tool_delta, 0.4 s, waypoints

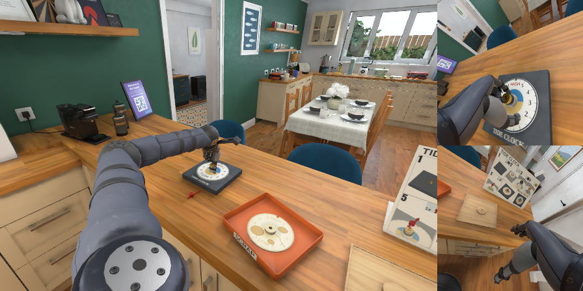R 302 305 20, 0 100 0, 87 0 49, 96, tips 15 -12 123, 21 106 124, 4 106 125, -13 107 122, -28 104 102. L -15 481 748, 0 100 0, -4 0 -100, 31, tips 15 -16 124, 15 -80 125, 7 -44 74, -10 -40 66, -21 -39 59. Camera 548, 0 45 89, 100 0 0

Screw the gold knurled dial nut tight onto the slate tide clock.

R497500500500500500500 L488522499500500496497t500500500i500505500m500500500r500500500l500500500
